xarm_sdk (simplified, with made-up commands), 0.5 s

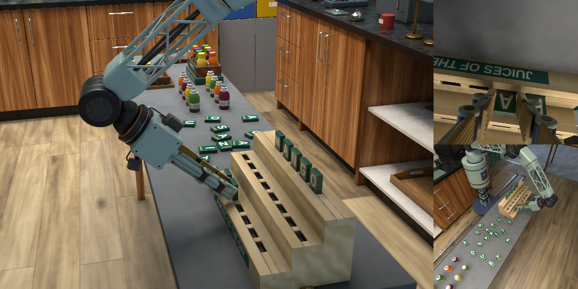R 780 -211 79, -75 0 -67, 0 -100 -1, 37. Camera 1034 858 642, -20 -90 -39, -97 23 -2
arm.set_servo_cartesian([779.9, -210.7, 78.7, -179.4, 48.3, 0.6])
arm.set_gripper_position(178)

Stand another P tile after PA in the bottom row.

arm.set_servo_cartesian([792.0, -211.7, 82.8, -179.3, 48.2, 0.7])
arm.set_gripper_position(192)
